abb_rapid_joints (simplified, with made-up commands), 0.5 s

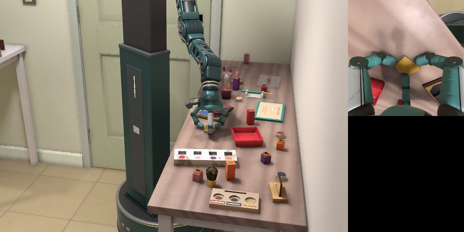R joints 116 32 52 -15 -46 -157, -171 -470 4, 0 0 -100, 67 74 0, 48, tips 0 -32 137, 27 16 137, -28 16 137. Torso joints 777. Base. Camera -1196 -1490 710, 59 70 -41, 77 -64 0
MoveAbsJ [115.9,31.6,52.0,-14.6,-45.9,-157.1], v10, fine, tool0;
g_MoveTo 47.6;
Set_thumb [0.0,-32.5,136.7];
Set_index [27.5,15.9,137.2];
Set_middle [-27.9,16.1,136.8];
Set_torso [777.1];
Set_base [0.0,0.0,0.0];

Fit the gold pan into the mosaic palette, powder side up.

MoveAbsJ [115.9,31.6,51.9,-14.6,-45.8,-157.1], v10, fine, tool0;
g_MoveTo 35.6;
Set_thumb [0.0,-25.2,136.8];
Set_index [21.8,12.7,137.2];
Set_middle [-21.4,12.2,136.8];
